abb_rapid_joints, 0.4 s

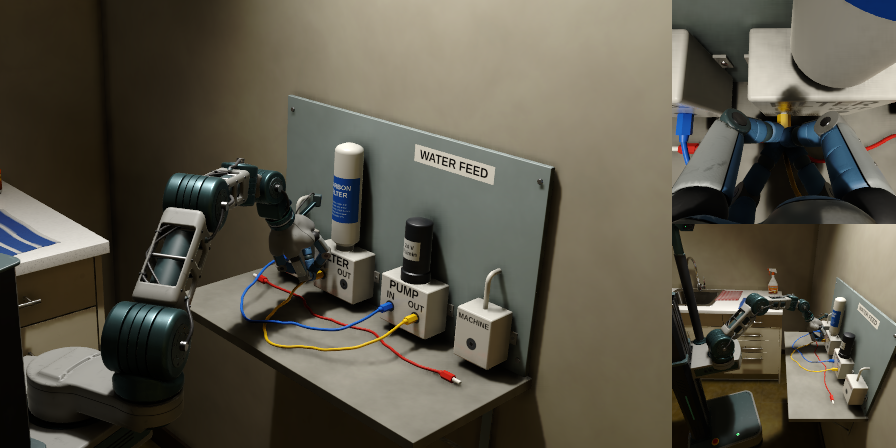R joints 88 -102 45 63 24 43 148, 675 -126 925, 49 -18 -85, -81 -46 -37, 4, tips 0 -12 151, 5 0 148, 0 12 153, -11 0 153. Torso joints 525. Base. Camera -915 -981 1698, 84 42 -34, 46 -89 4
MoveAbsJ [88.2,-102.2,44.6,62.9,24.0,42.8,148.1], vmax, fine, tool0;
g_MoveTo 4.2;
Set_thumb [0.0,-11.6,151.1];
Set_index [5.4,0.0,147.7];
Set_middle [0.0,11.6,152.8];
Set_ring [-11.1,0.0,152.7];
Set_torso [525.0];
Set_base [0.0,0.0,0.0];

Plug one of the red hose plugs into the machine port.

MoveAbsJ [94.6,-107.5,37.2,68.7,24.0,43.5,146.8], vmax, fine, tool0;
g_MoveTo 40.4;
Set_thumb [0.0,-29.6,157.1];
Set_index [29.4,0.0,157.7];
Set_middle [0.0,29.4,157.9];
Set_ring [-30.2,0.0,157.6];
